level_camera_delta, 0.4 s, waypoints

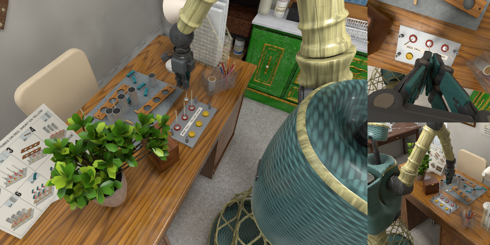R -21 696 722, -1 100 -1, 51 1 86, 2. Base. Camera 942, -2 80 59, 100 3 0

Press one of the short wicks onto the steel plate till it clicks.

R581547523500501499498 B500500500
